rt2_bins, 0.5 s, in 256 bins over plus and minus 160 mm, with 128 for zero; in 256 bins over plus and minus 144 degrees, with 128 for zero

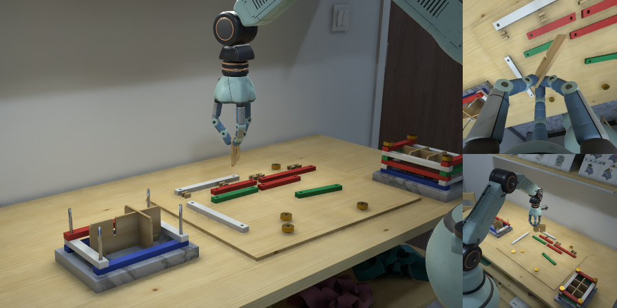R 578 83 163, 0 -1 -100, -81 -59 1, 3, tips 0 -13 146, 6 4 146, -7 5 146. Base. Camera -398 964 514, 72 -64 -28, -66 -75 1

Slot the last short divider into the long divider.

0 96 231 140 128 128 144 255 128 128 128 128 128 128 128 128 128 128 128 128
